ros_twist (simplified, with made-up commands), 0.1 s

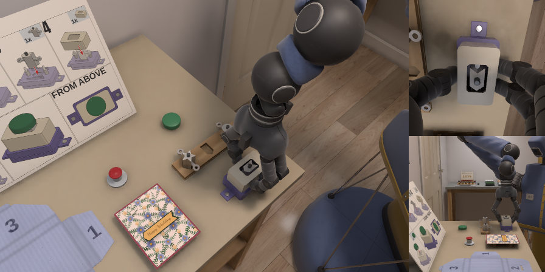R 616 75 51, 0 1 -100, -67 74 1, 42, tips 0 -33 175, 15 32 177, -15 32 177. Base. Camera 745 438 665, -5 -59 -81, -100 0 6

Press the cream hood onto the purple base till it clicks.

twist: {linear: {x: 0.000, y: 0.000, z: 0.000}, angular: {x: 0.00, y: 0.00, z: 0.00}}
gripper: {position: 0.045}
thumb: {thumb_x: 0.000, thumb_y: -0.016, thumb_z: 0.006}
index: {index_x: 0.000, index_y: 0.023, index_z: 0.002}
middle: {middle_x: 0.000, middle_y: 0.023, middle_z: 0.002}
cmd_vel: {linear: {x: 0.000, y: 0.000}, angular: {z: 0.00}}
